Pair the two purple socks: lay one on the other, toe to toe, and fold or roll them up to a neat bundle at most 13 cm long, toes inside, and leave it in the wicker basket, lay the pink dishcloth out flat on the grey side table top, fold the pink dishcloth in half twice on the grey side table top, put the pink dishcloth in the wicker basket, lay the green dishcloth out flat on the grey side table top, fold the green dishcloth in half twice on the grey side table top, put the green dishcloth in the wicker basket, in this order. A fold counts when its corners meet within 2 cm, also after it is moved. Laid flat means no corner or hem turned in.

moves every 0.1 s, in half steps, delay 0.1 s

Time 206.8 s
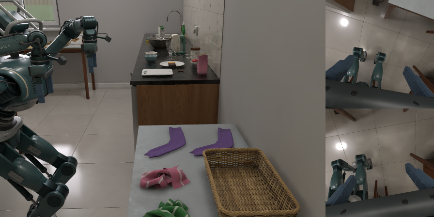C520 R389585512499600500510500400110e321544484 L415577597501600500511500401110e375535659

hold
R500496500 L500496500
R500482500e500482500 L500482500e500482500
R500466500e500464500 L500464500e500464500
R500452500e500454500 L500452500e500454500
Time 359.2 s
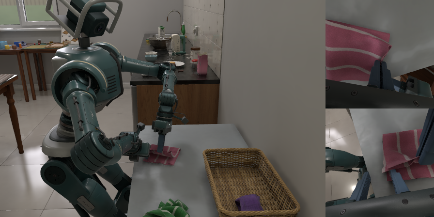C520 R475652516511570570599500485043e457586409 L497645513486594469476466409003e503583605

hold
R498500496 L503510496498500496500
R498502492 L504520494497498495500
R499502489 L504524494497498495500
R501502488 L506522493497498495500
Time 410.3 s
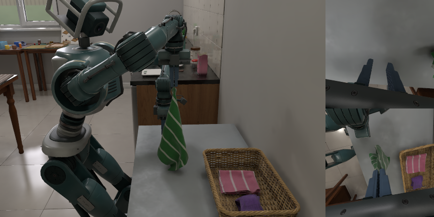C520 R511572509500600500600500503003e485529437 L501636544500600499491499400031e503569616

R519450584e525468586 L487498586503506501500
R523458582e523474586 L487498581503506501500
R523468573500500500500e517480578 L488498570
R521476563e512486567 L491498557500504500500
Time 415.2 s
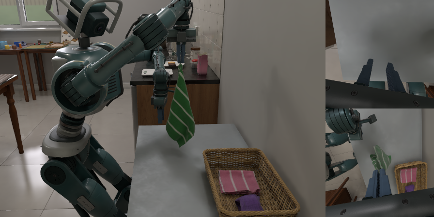C520 R518559538500600500600500510003e494521470 L498635572500600500485500401031e486566646

R491518537500462500500e511508528 L506498537
R492518535500462500500e509508529 L506496537502498499500
R492518535500462500500e509510529 L506498537
R492518535500462500500e509512529 L508498536500498500500
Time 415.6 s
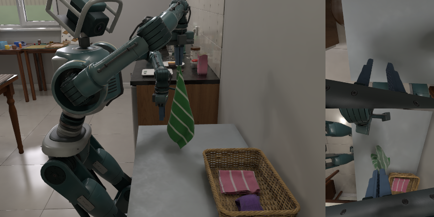C520 R516563545500600500593500538003e496523476 L499635580500600500486500401031e480566652

R492516535500464500500 L507498534
R493512528500470500500 L506498528500498500500
R495512518500476500500 L504498518
R496510491 L506498493500498500500
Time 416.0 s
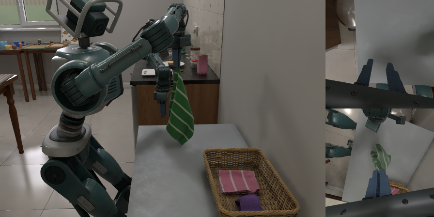C520 R515566552500600500581500559003e497525481 L500635587500600500488500401031e474566656

R493512466502496499500 L508500465
R492516440 L512502441
R489518425e495506423 L514504427500498500500e563498442
R489518419e489506419 L515504420
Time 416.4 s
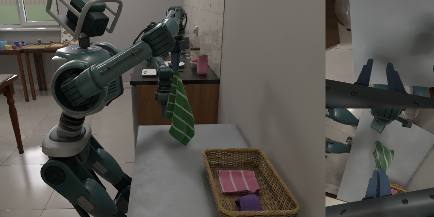C520 R513569543500600501578499562003e498527469 L503635578500600500488500401031e484566648

R487518416e486510418 L516502417
R488520413e484518415 L517502415497498499500
R488522413e480520419 L517504415
R489524415e476524421 L516504415
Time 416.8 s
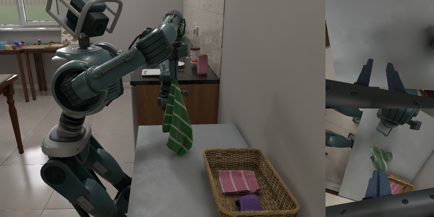C520 R511573525500600501578499562003e494530450 L506635560500600499490499400031e496567632

R487528416e471526423 L516502415
R488532417498500501500 L516502415498498501500
R489536421 L516504415
R489544425 L517504415
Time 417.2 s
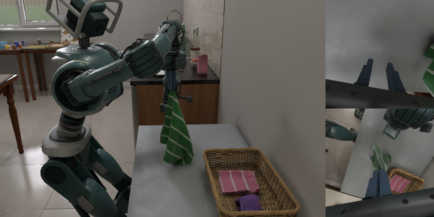C520 R508580507500600500578500562003e487537434 L510636542500600499491499400031e503569614

R488550428 L518504416499498498500
R490556432 L516502417
R492558435e456536448 L516502417498498501500
R491560438 L516502415
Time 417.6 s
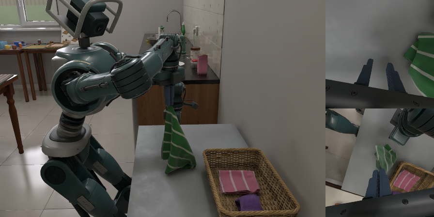C520 R506591492500600500578500562003e479546421 L514637524500600499492499400031e506571597

R490556441 L515504420e498502419
R491548449 L512504432499498498500
R496538462 L511502448
R498522481 L505500473
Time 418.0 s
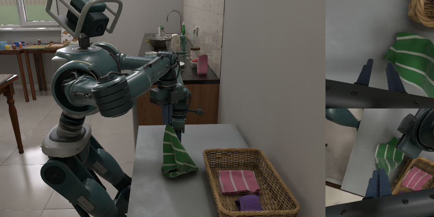C520 R504602480499600501578500562003e470553413 L517638508500600498493498400031e505572582

hold
L500500500
R500498500
hold
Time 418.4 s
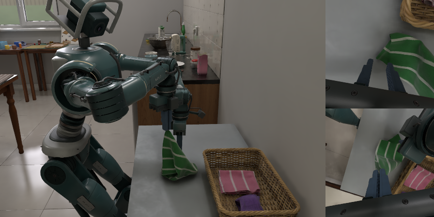C520 R503604479499600500578500562003e469554412 L517638506500600498493498400031e505572581

hold
R500512480499506498500 L492500493500490500500
R497524460499510498500 L482500484500478500500
R493534448500512500500 L473502480500472500500
R493540443500514500500 L472502478500470500500
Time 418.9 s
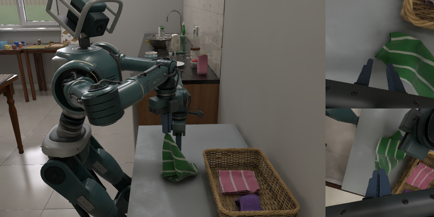C520 R503607473500600500581500558003e463557409 L515638504500600498504498400031e504572578

R494544445500516500500 L472502478500468500500
R493546448500514500500 L472502478500468500500
R493552452500514500500 L469502477500468500500
R490554456500514500500 L470502479500468500500
